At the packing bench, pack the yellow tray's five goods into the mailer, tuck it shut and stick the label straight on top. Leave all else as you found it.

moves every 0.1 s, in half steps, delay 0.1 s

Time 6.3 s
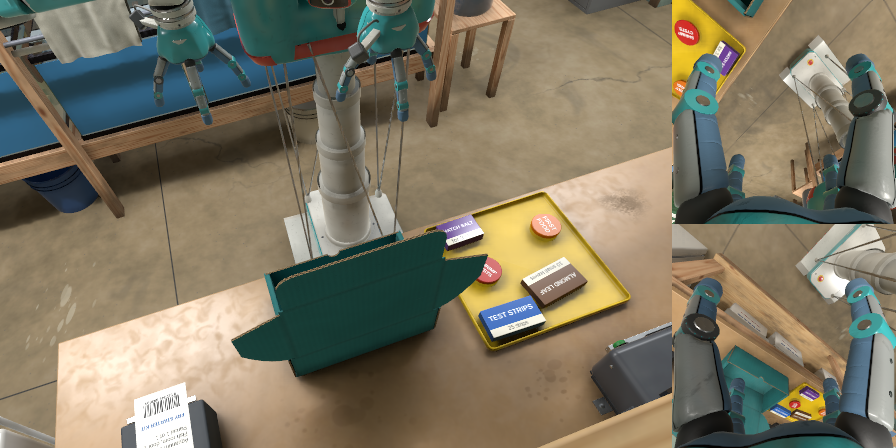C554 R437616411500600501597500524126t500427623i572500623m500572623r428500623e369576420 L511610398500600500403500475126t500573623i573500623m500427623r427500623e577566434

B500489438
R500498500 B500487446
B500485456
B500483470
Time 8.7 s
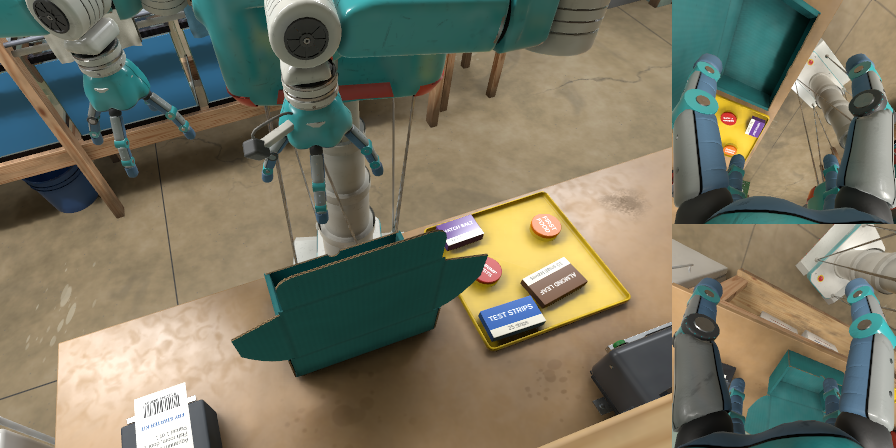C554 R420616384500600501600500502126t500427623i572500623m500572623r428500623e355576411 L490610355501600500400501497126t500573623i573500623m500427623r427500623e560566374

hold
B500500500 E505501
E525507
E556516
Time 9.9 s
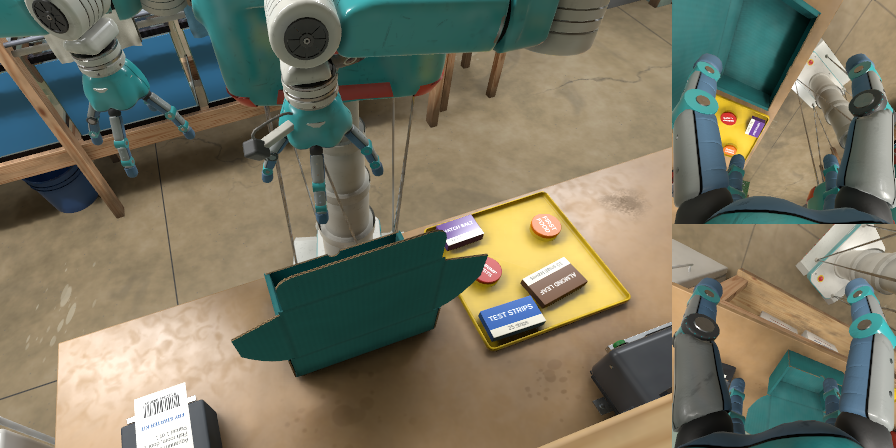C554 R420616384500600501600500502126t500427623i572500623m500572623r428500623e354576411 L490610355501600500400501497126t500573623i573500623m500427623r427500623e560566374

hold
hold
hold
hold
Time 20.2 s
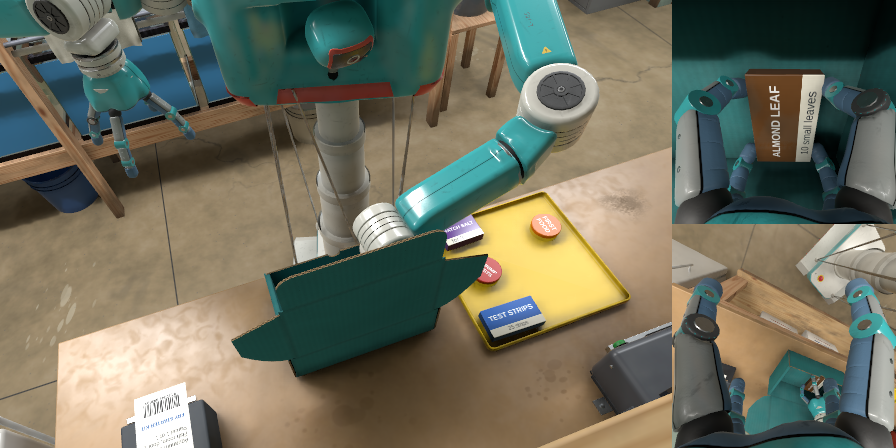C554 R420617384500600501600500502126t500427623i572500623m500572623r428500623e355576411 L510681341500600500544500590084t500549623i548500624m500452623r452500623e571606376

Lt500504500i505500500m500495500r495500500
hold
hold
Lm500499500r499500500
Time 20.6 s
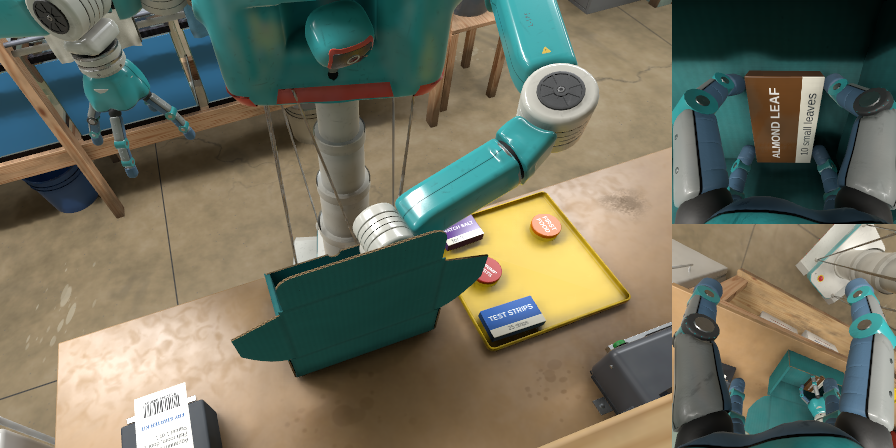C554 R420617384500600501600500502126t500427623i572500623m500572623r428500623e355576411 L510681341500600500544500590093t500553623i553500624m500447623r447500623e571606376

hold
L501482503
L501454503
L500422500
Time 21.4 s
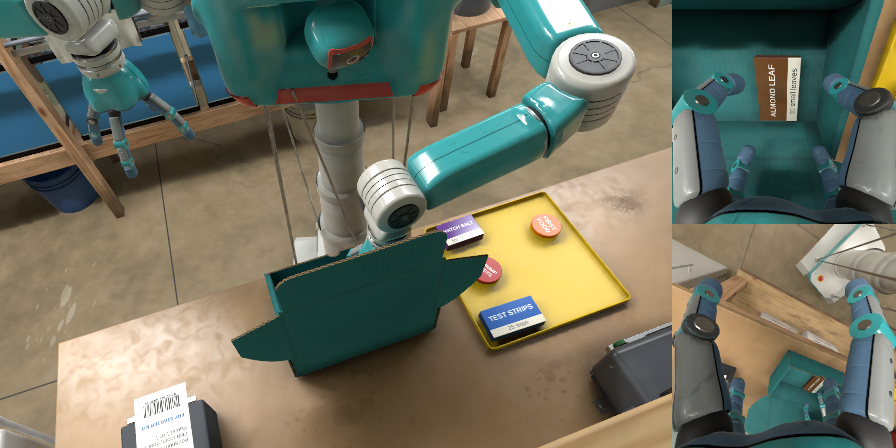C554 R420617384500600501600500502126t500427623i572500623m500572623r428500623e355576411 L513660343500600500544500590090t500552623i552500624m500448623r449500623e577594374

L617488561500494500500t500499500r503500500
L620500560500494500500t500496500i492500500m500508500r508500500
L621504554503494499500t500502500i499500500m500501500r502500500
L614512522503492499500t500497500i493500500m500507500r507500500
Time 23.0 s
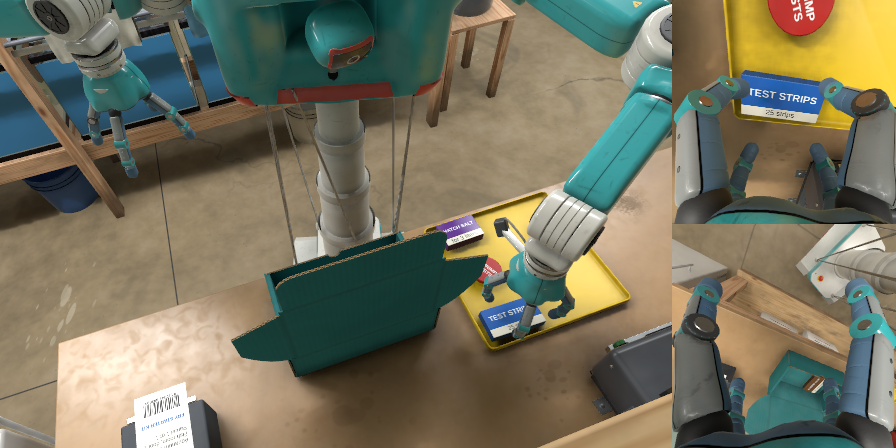C554 R420616384500600501600500502126t500427623i572500623m500572623r428500623e355576411 L565670333500600500533500594082t500548623i548500624m500452623r452500623e608596388

L496542504500502500500
L496534504
L495520513
L495506524
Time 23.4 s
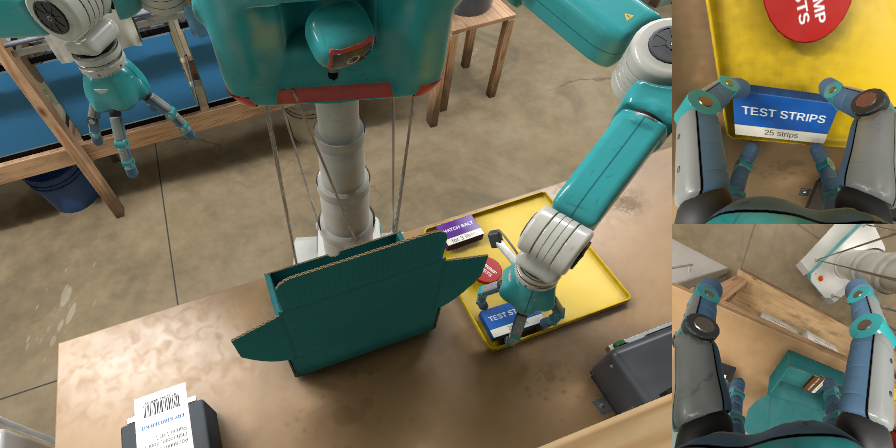C554 R420617384500600501600500502126t500427623i572500623m500572623r428500623e355576411 L564678334500600500534500594082t500548623i548500624m500452623r451500623e607600388

L495506524
L496508516
L498506508
hold
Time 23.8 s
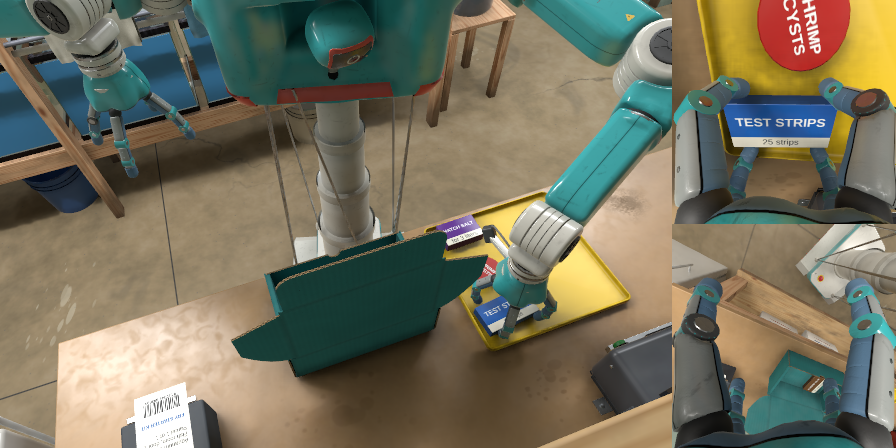C554 R420616384500600501600500502126t500427623i572500623m500572623r428500623e355576411 L563680338500600500534500594082t500548623i548500624m500452623r451500623e608600389

L499498502
Lt500492500i492500500m500508500r508500500
Lt500488500i489500500m500512500r512500500
Lt500495500i496500500m500504500r505500500
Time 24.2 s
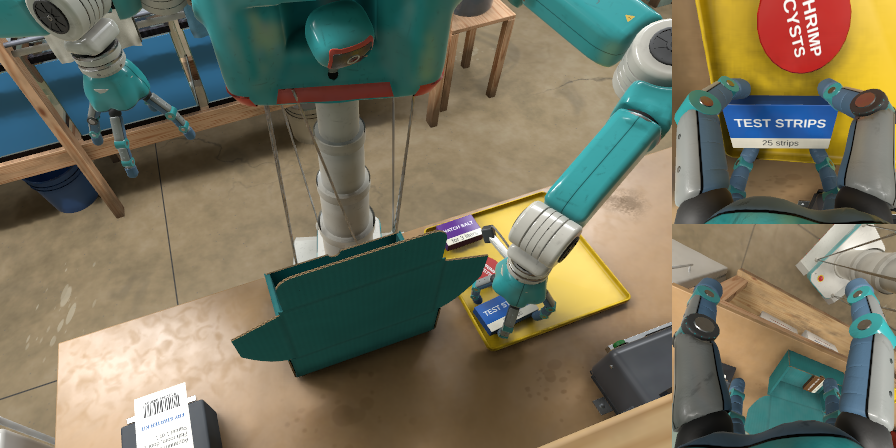C554 R420616384500600501600500502126t500427623i572500623m500572623r428500623e355576411 L563680338500600500534500594076t500545624i545500624m500455623r454500623e608600389

Lt500498499i495500499m500505499r505500499
Lt500495499i490500498m500510498r510500499
Lt500492498i486500497m500514497r513500498
Lm500512498
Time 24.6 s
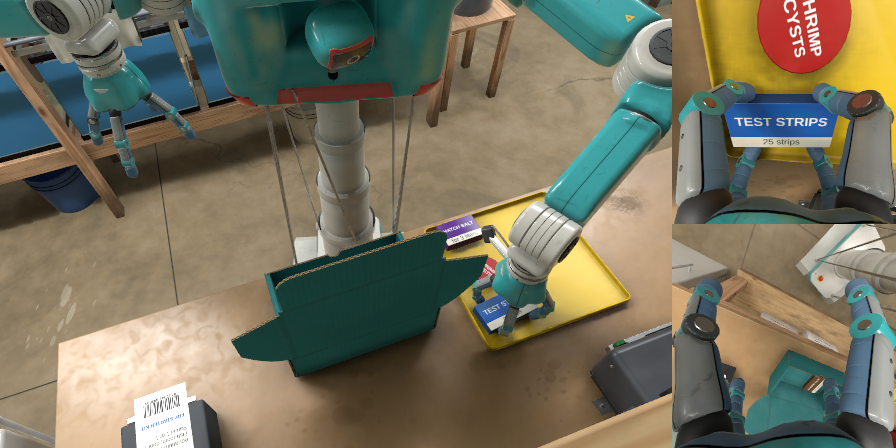C554 R420617384500600501600500502126t500427623i572500623m500572623r428500623e355576411 L563680338500600500534500594069t500542623i542500623m500459623r458500623e608600389

Li488500498
hold
hold
hold
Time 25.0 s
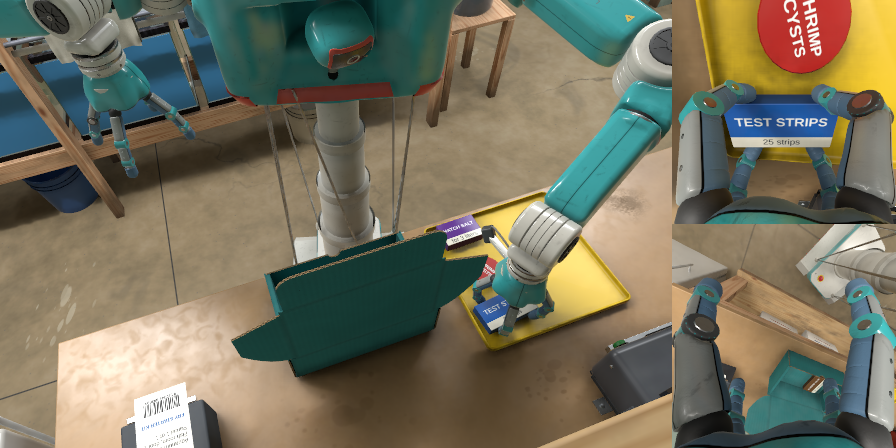C554 R420617384500600501600500502126t500427623i572500623m500572623r428500623e355576411 L563680338500600500534500594068t500541623i541500623m500459623r459500623e608600389

hold
L499472506500498500500
L495446513500494500500
L486428533500482500500
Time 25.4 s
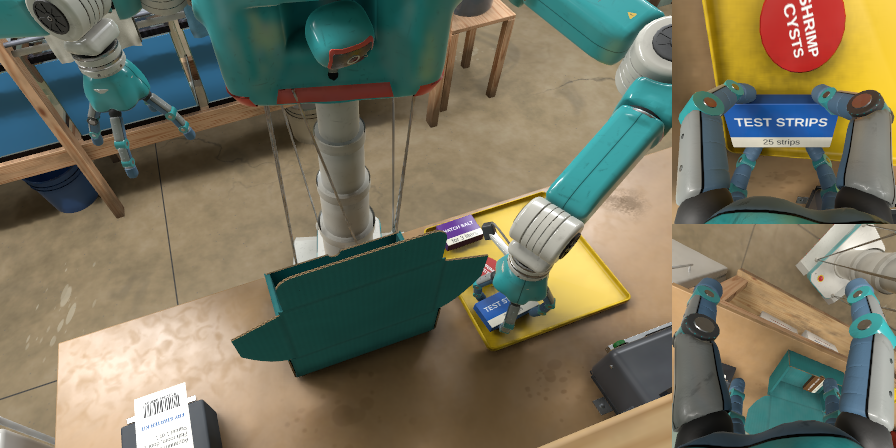C554 R420617384500600501600500502126t500427623i572500623m500572623r428500623e355576411 L562677338500600500533500595068t500541623i541500623m500459623r459500623e609599390

L475424554500468500500
L465432574500452500500
L452444581502438501500
L431456561502426501500
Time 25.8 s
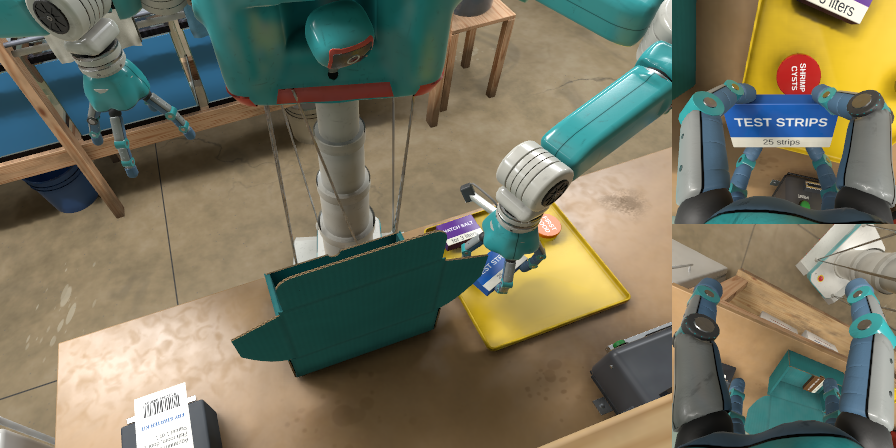C554 R420616384500600501600500502126t500427623i572500623m500572623r428500623e355576411 L555661353500600500498500600068t500541623i541500623m500459623r459500623e615590393

L413464530500420500500
L401478492500424500500
L396490463502430501500
L396496452502432501500
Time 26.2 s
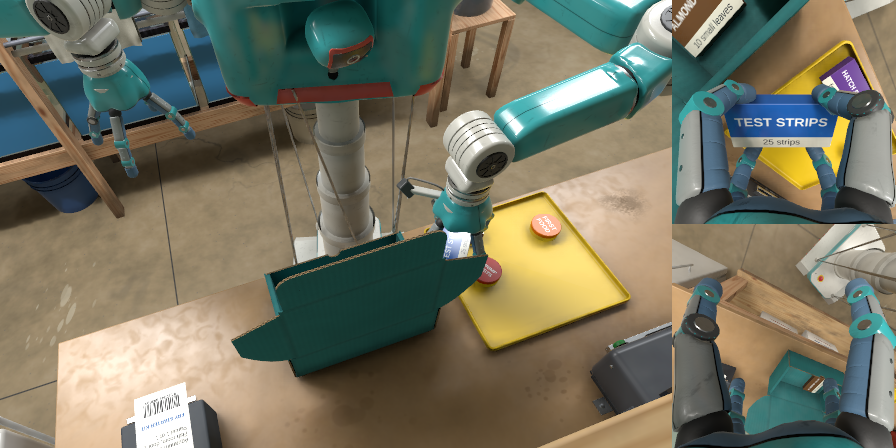C554 R420617384500600501600500502126t500427623i572500623m500572623r428500623e355576411 L537656354500600500451500587068t500541623i541500623m500459623r459500623e606591386

L397498450500436500500
L402502450498440499500
L411512455497444501500
L443540471499462502500
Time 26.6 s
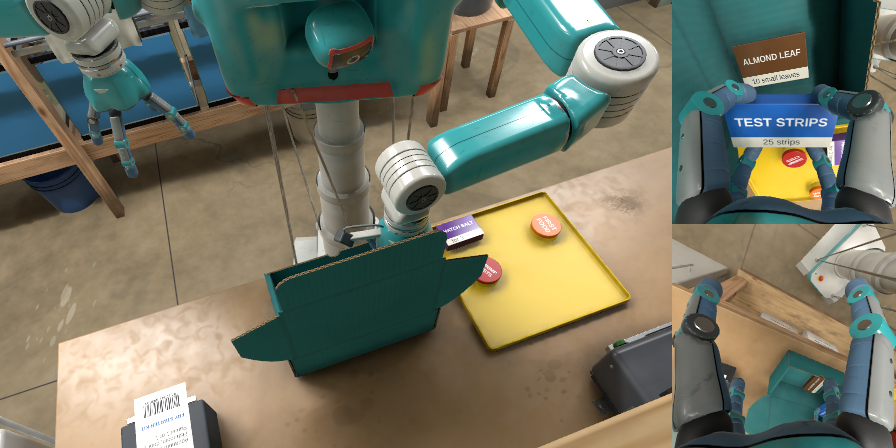C554 R420617384500600501600500502126t500427623i572500623m500572623r428500623e355576411 L515657344501600500417500555068t500541623i541500623m500459623r459500623e584595376

L475564487499484502500
L495572497
L499564502
L501546503500500500500
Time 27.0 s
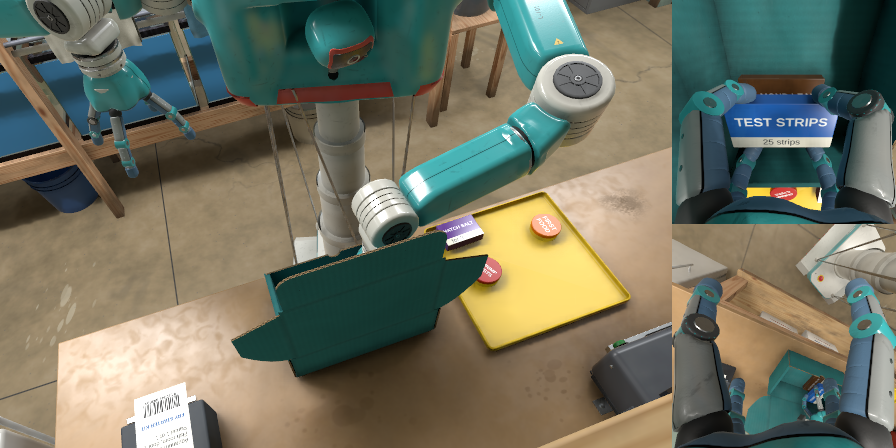C554 R420616384500600501600500502126t500427623i572500623m500572623r428500623e355576411 L509672341500600500410500545068t500541623i541500623m500459623r459500623e573604375

L499528502
L500512500
L501502503498500499500
L501498503
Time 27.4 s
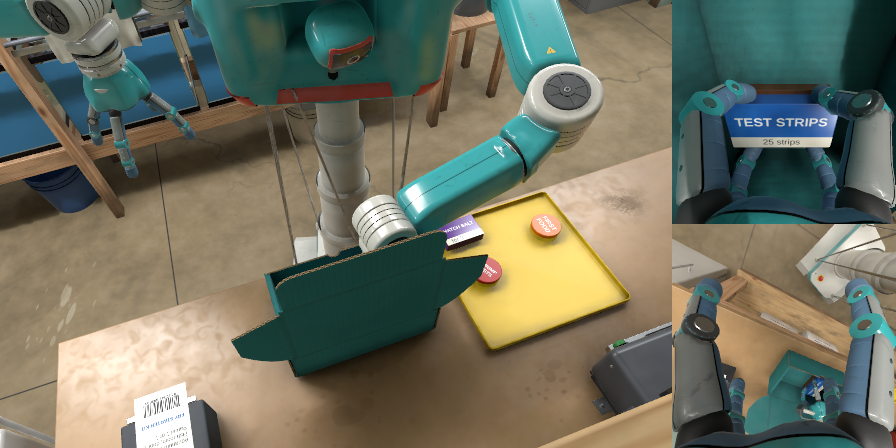C554 R420616384500600501600500502126t500427623i572500623m500572623r428500623e355576411 L509677341500600500410500544068t500541623i541500623m500459623r459500623e572606376

hold
Lt500495500i491500499m501509499r508500499
Lt500498500i497500500m500503500r503500500
Lt500501500i501500500m500499500r499500500
Lt500502500i502500500m500498500r498500500
Lt500503500i503500500m500497500r497500500
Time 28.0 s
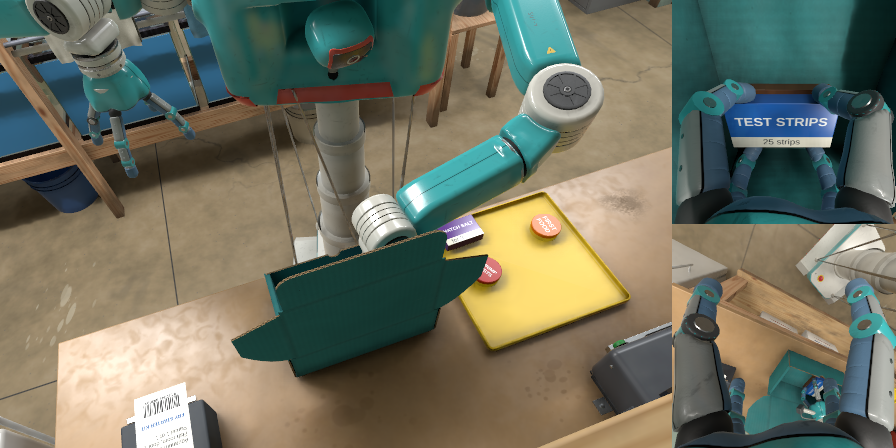C554 R420617384500600501600500502126t500427623i572500623m500572623r428500623e355576411 L509677341500600500410500544072t500543623i543500623m500457623r457500623e572606376

Lt500504500i504500500m500496500r496500500
Lt500504500i504500500m500496500r496500500
hold
Lt500501500
hold
L499492502
L499468502
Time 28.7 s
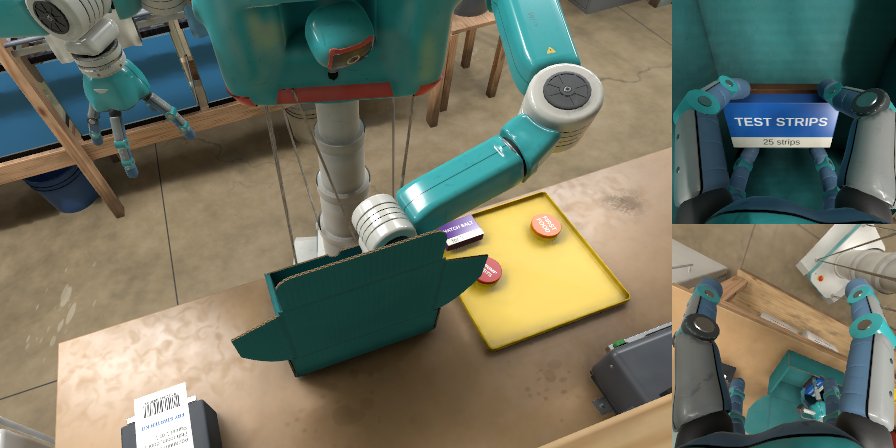C554 R420617384500600501600500502126t500427623i572500623m500572623r428500623e355576411 L509676341500600500410500544080t500547623i547500623m500453623r453500623e572606376

L501440503t500501500i501500500m500499500r499500500
L508414506500506500500
L519404516500518500500
L549434540500546500500
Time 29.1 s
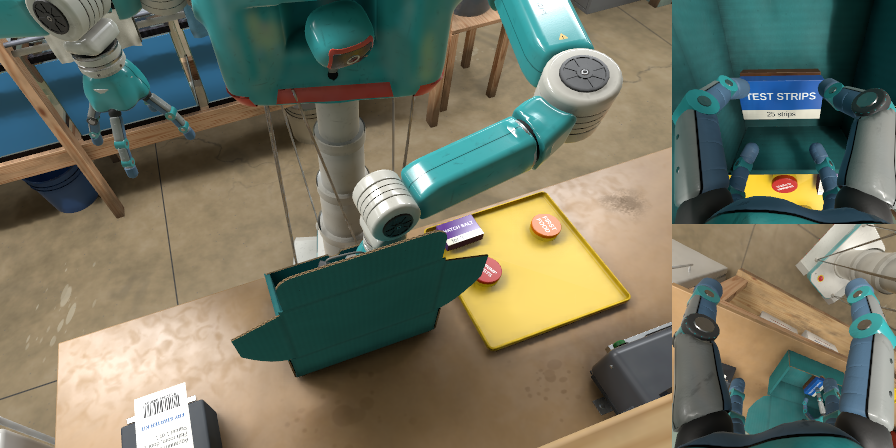C554 R420617384500600501600500502126t500427623i572500623m500572623r428500623e355576411 L511660342500600500413500550082t500548623i548500623m500453623r452500623e577597375

L578474564500574500500
L592496576500586500500
L591502577502588501500
L584512578503588499500
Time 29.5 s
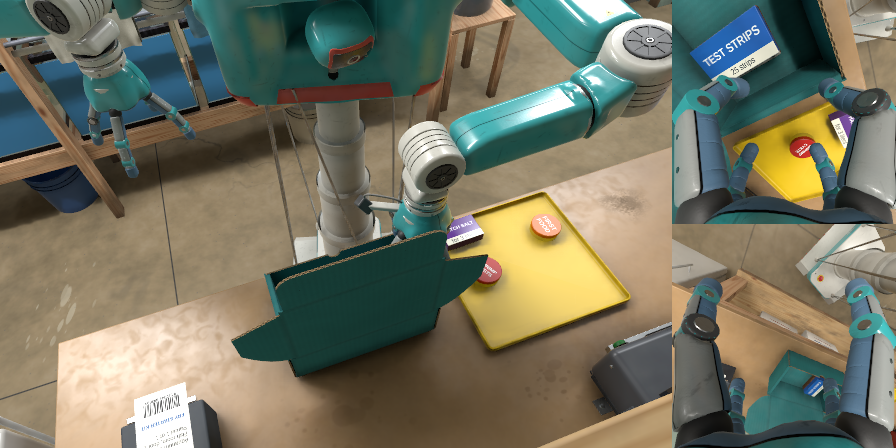C554 R420616384500600501600500502126t500427623i572500623m500572623r428500623e355576411 L527657355500600499449501586082t500548623i548500623m500452623r452500623e593593379

L577520579501588498500
L569532577501586498500
L559540574500580500500
L544538560500564500500
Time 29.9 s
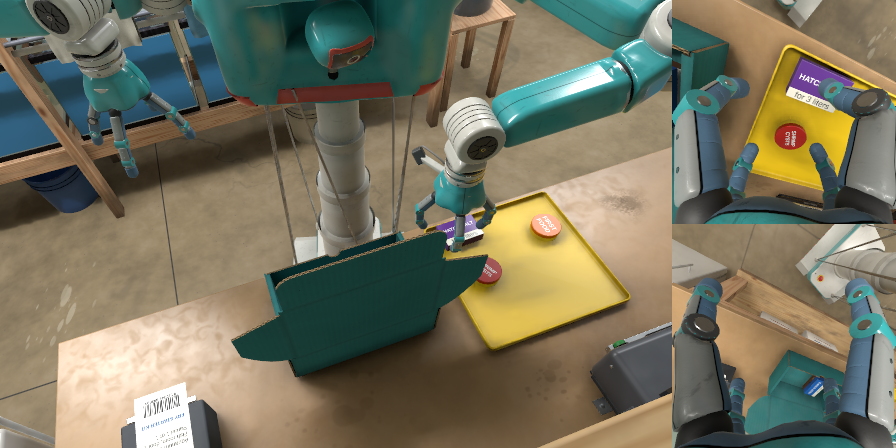C554 R420616384500600501600500502126t500427623i572500623m500572623r428500623e355576411 L545664373500600499519501598082t500548623i548500623m500452623r452500623e614593392

L528530541502546501500
L513516522502524501500
L504502506501508498500
L499496502
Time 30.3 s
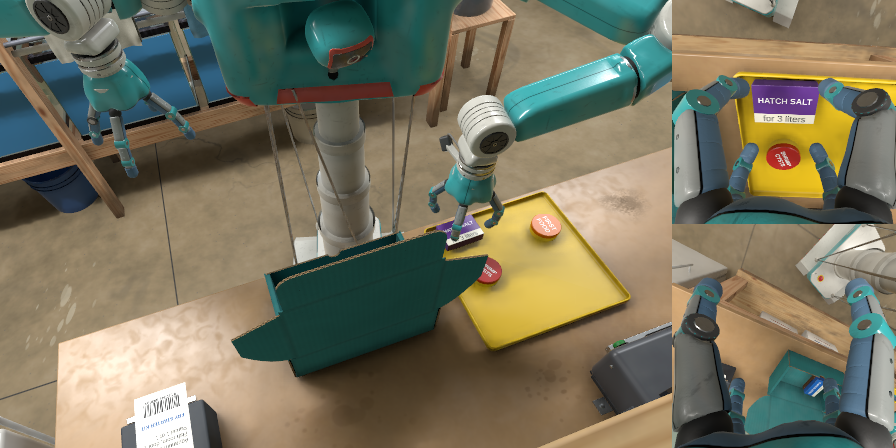C554 R420616384500600501600500502126t500427623i572500623m500572623r428500623e355576411 L549669378499600500539500592082t500548623i548500623m500452623r452500623e617594396

hold
L500502500
L503518499500502500500
L504536497499504502500e496518500
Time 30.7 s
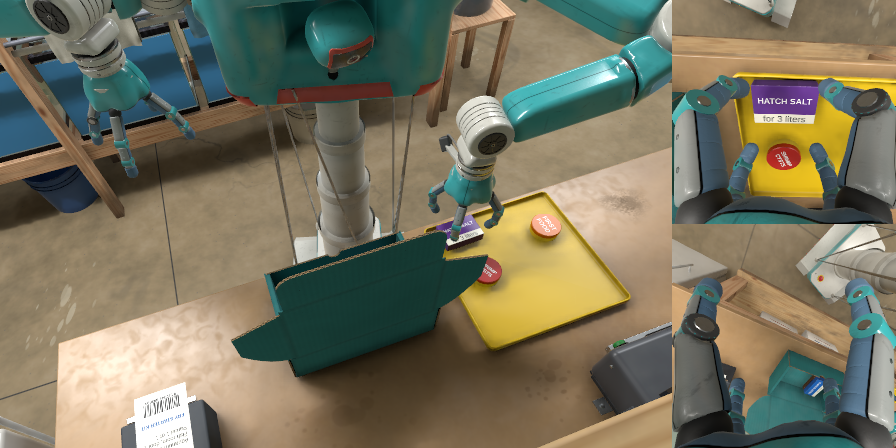C554 R420616384500600501600500502126t500427623i572500623m500572623r428500623e355576411 L549670378500600500540500592082t500548623i548500623m500452623r452500623e617594395

L504542497499504502500e494520499
L503536499500502500500
L504520493
L506504483
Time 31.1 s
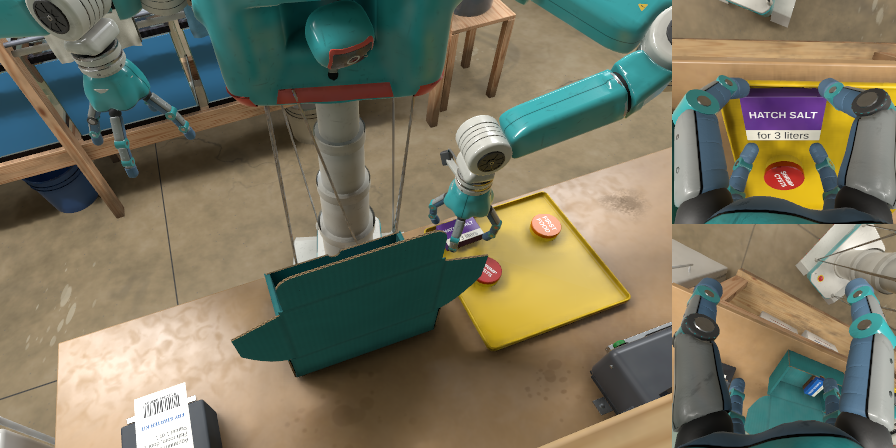C554 R420616384500600501600500502126t500427623i572500623m500572623r428500623e355576411 L550678377500600500542500591082t500548623i548500623m500452623r452500623e616598395

L508498479
L507498481
L505504485
L503508490
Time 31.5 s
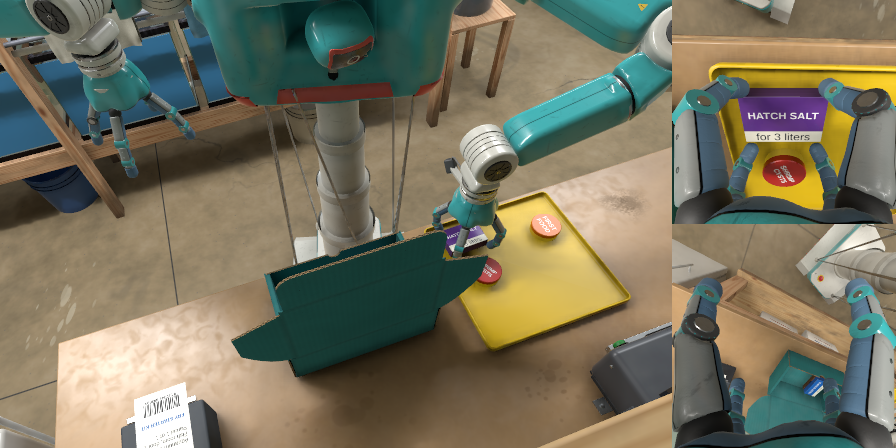C554 R420616384500600501600500502126t500427623i572500623m500572623r428500623e355576411 L551679373500600500542500591082t500548623i548500623m500452623r452500623e616598395

L502506496
hold
hold
Lt500496500i496500500m500505500r504500500
Lt500488500i488500500m500511500r511500500
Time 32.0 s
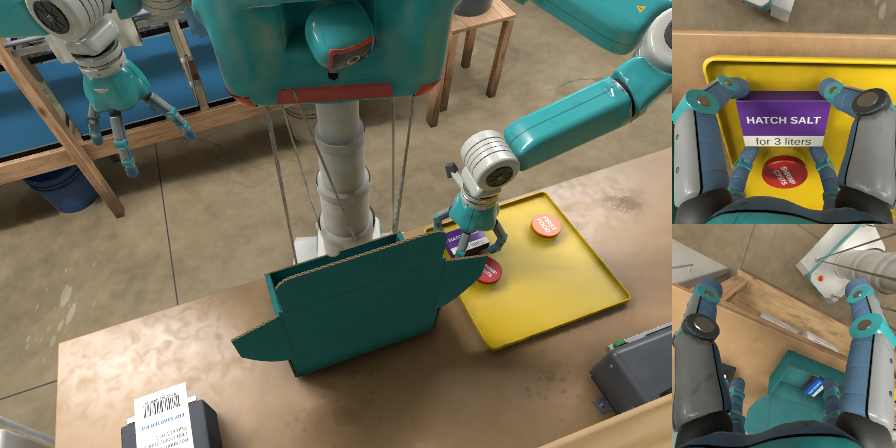C554 R420616384500600501600500502126t500427623i572500623m500572623r428500623e355576411 L551680372500600500542500591081t500548623i548500623m500453623r453500623e616599395

Lt500496500i494500500m500506500r506500500
Lt500492499i488500499m500511499r512500499
Lt500492499i486500498m500514498r515500498
Lr514500498
Lt500492499
Li488500498
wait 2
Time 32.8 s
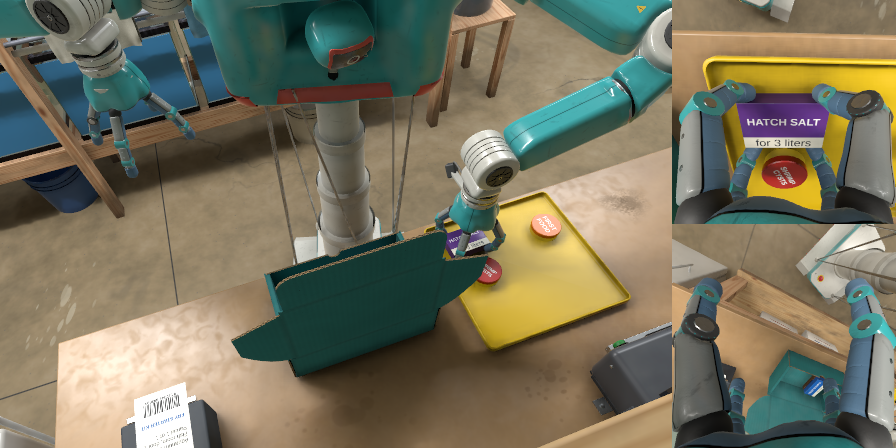C554 R420616384500600501600500502126t500427623i572500623m500572623r428500623e355576411 L551680372500600500542500591069t500542623i542500623m500459623r459500623e616599395

L496470498500498500500
L492438494500490500500
L478416478500468500500
L461412462500446500500
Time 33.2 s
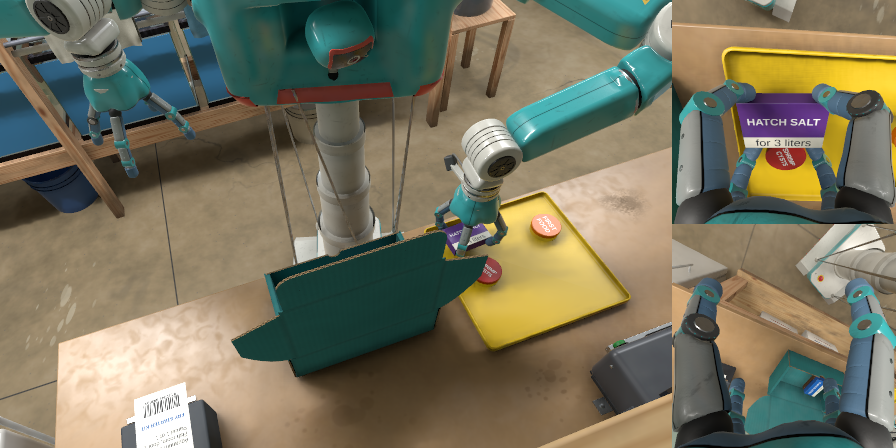C554 R420616384500600501600500502126t500427623i572500623m500572623r428500623e355576411 L549669370500600500532500595069t500542623i542500623m500459623r459500623e615593394

L446424448500428500500
L432442439500416500500
L420464437500410500500
L411482437500408500500
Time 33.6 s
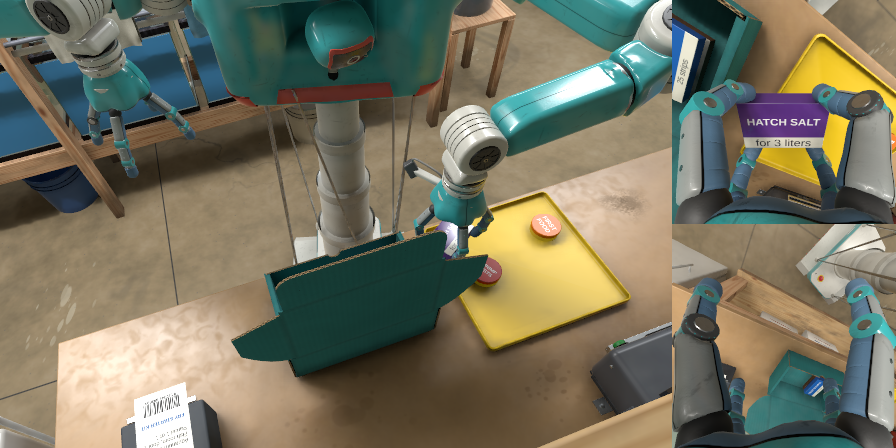C554 R420616384500600501600500502126t500427623i572500623m500572623r428500623e355576411 L535657357500600500473500596069t500542623i542500623m500459623r459500623e603591384

L407490435500408500500
L407496435498410499500
L416512444498420499500
L431530454498434499500
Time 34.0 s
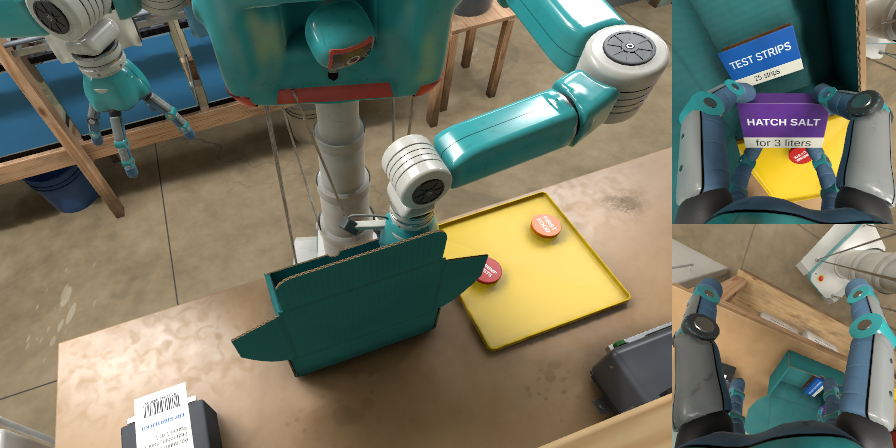C554 R420617384500600501600500502126t500427623i572500623m500572623r428500623e355576411 L515657344500600501420500560069t500542623i542500623m500459623r459500623e581595375

L462552474499460502500
L487566491499486502500
L500556500
L501534503
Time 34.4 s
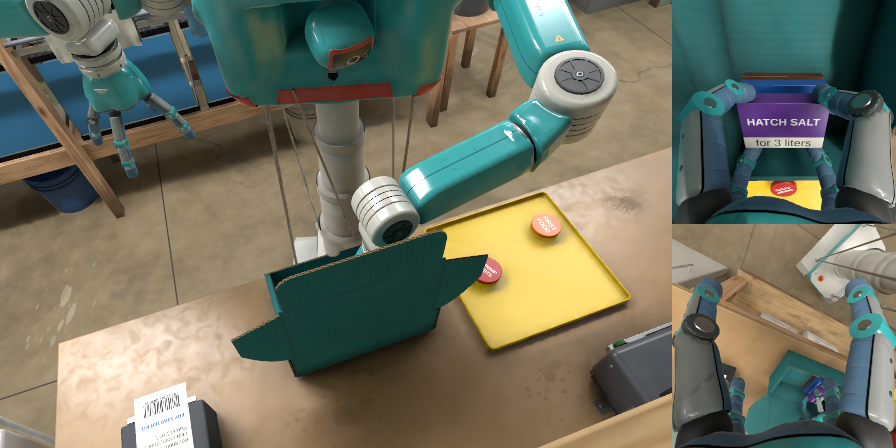C554 R420617384500600501600500502126t500427623i572500623m500572623r428500623e355576411 L510669340500600501410500544069t500542623i542500623m500459623r459500623e573600375

L501514503
hold
hold
Lt500496499i494500499m500506499r506500499
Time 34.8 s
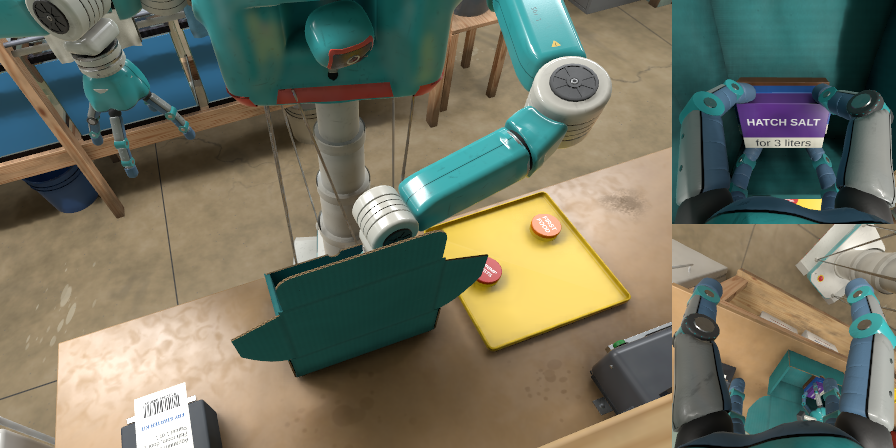C554 R420617384500600501600500502126t500427623i572500623m500572623r428500623e355576411 L510672341500600500410500544069t500542623i542500623m500459623r459500623e573603375

Lt500499500i499500500m500500501r500500501
Lt500502500i501500500m500498500r498500500
Lt500503500i503500500m500497500r497500500
Lt500504500i504500500m500497500r497500500
Lt500504500i505500500m500495500r495500500
Lt500503500r496500500
Li502500500r498500500
L499482502m500499500
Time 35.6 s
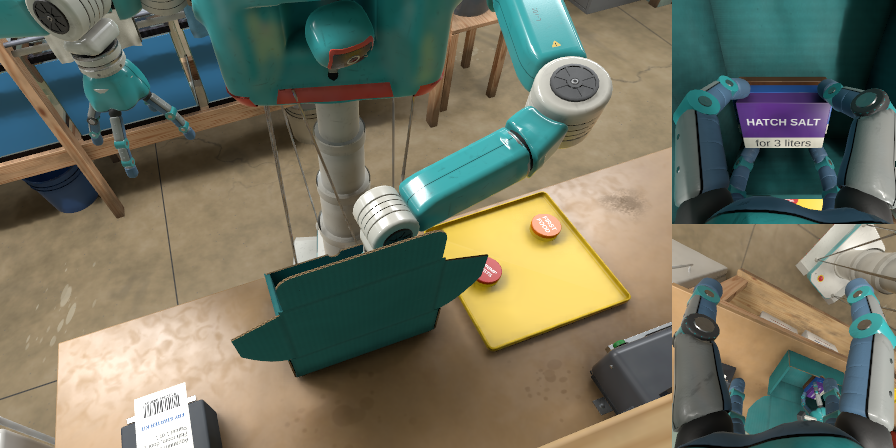C554 R420617384500600501600500502126t500427623i572500623m500572623r428500623e355576411 L510672341500600500410500544081t500547623i548500623m500453623r453500623e573603375

L499456502
L512436508t500495500i495500500m500505500r505500500
L531426518
L561440535t500495500
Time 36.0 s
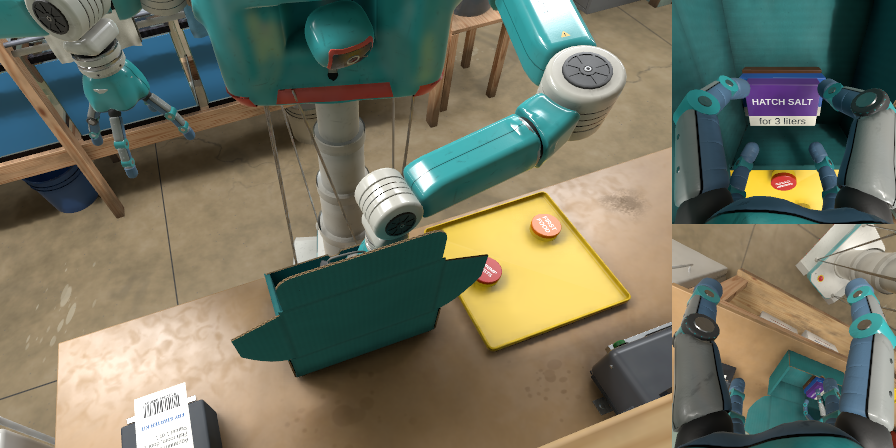C554 R420617384500600501600500502126t500427623i572500623m500572623r428500623e355576411 L511662342500600500410500544078t500546623i546500623m500454623r454500623e575599375

L589470554t500496500i495500500m500505500r504500500
L606496565t500496499i494500499m500506499r506500499
L611504565t500498500i497500500m500503500r502500500
L608506561t500496499i495500499m500505499r505500499
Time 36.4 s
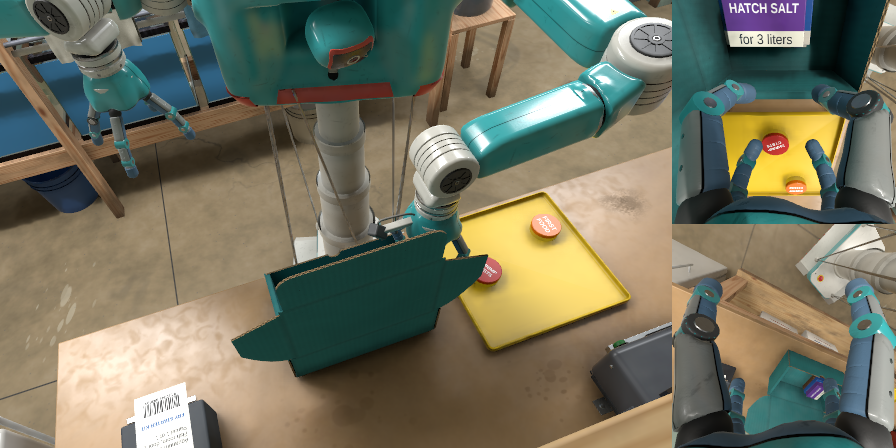C554 R420617384500600501600500502126t500427623i572500623m500572623r428500623e355576411 L534657354500600500410500544066t500540623i540500623m500461623r461500623e601593383

L605510558t500500501i501500500m500499500r499500500
L605516553i501500500e584480569
L604520551e578480575
L604520548
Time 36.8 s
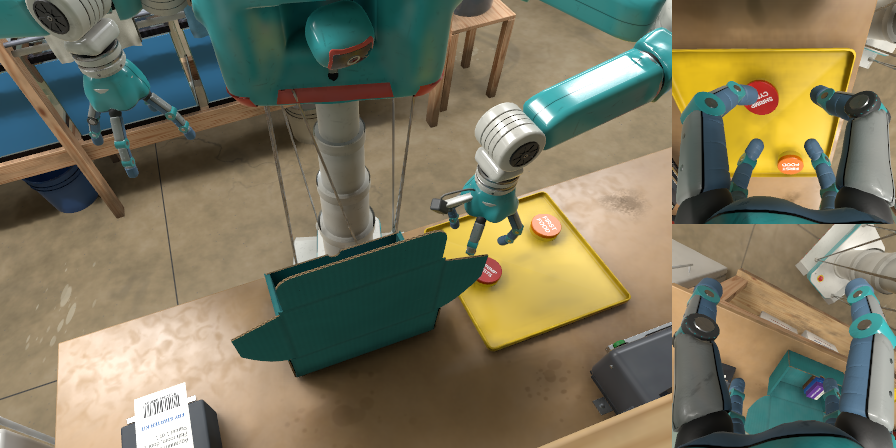C554 R420617384500600501600500502126t500427623i572500623m500572623r428500623e355576411 L555661364500600500410500544066t500540623i540500623m500461623r460500623e617591395

L604522548
L602522547
L600520546
L586516539
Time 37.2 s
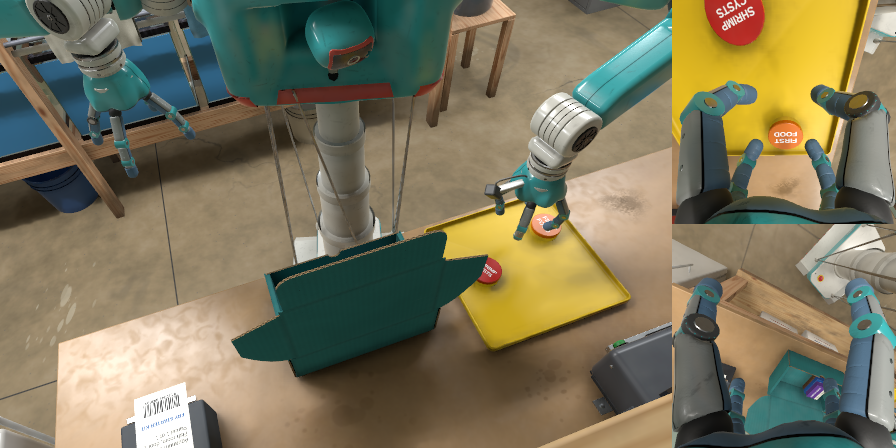C554 R420616384500600501600500502126t500427623i572500623m500572623r428500623e355576411 L577666374499600500410500544066t500540624i540500623m500460623r460500623e631587413

L564512528
L538508517
L517502506
hold
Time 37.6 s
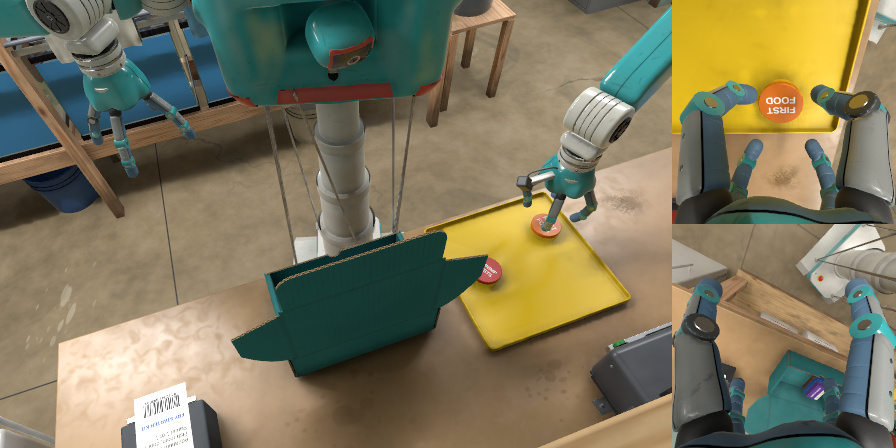C554 R420616384500600501600500502126t500427623i572500623m500572623r428500623e355576411 L590669379500600500410500545067t500540624i540500623m500460623r460500623e637582426

hold
hold
L499498502
hold
hold
L499498502
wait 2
L500522500
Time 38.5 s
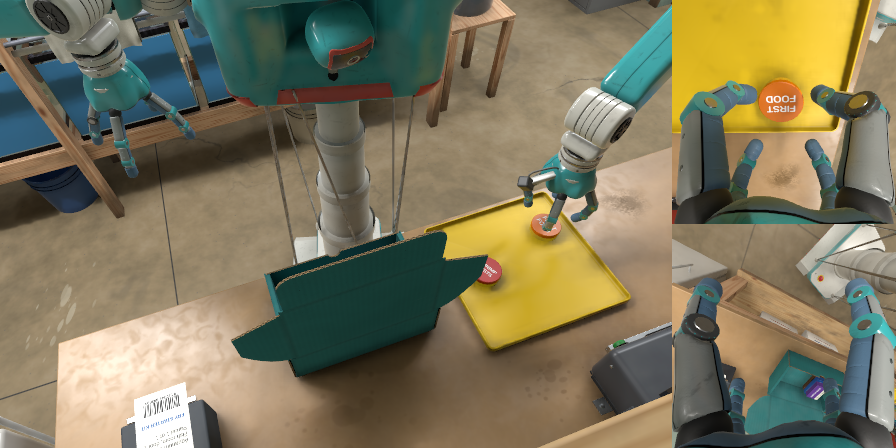C554 R420616384500600501600500502126t500427623i572500623m500572623r428500623e355576411 L590669379500600500410500544067t500540624i540500623m500460623r460500623e637582426

L502546496
L504552497
L502544501
L499526502
